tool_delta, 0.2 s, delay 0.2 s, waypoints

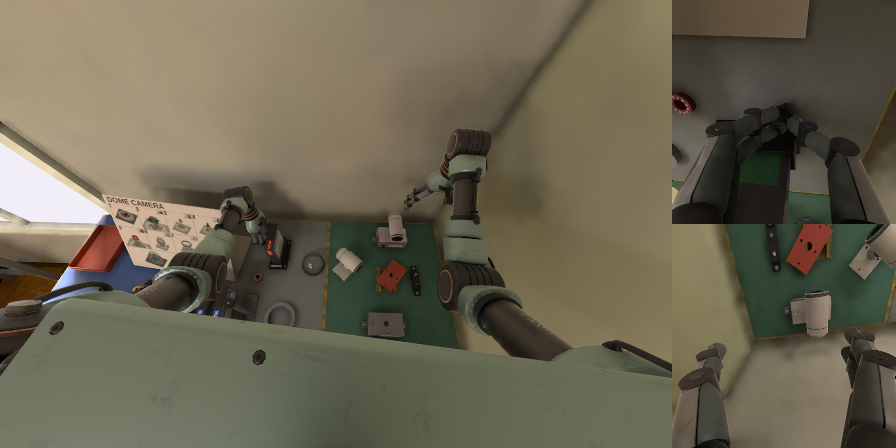R 300 578 417, 0 100 0, -99 0 12, 126, tips 0 -75 146, 12 74 147, -12 74 147. L -276 803 415, 16 98 -14, 18 11 98, 9, tips 0 12 146, 12 -13 146, -12 -14 147. Base. Camera 839, 0 86 52, 100 0 0

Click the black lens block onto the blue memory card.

R499500500 L497498485500501501491t500490496i500506498m500507498 B500500500
